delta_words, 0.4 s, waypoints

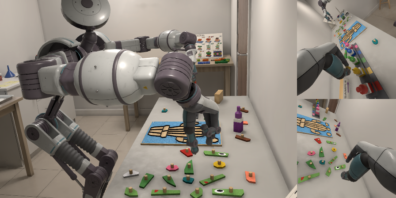R 123 363 733, 0 100 0, 76 -1 64, 25, tips 21 26 154, 23 89 155, 9 54 93. L 244 394 1672, 22 98 -3, 13 0 99, 1, tips 21 -42 153, 24 -72 155, 9 -56 78. Base. Camera 557, -2 29 96, 100 8 0

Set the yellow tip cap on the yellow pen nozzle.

R right 1 down 1 near 1t500500500i501500500m500500500 L left 1 down 3 away 4 tipaway 0 close 1t501488496i502512496m500500500 B500500500
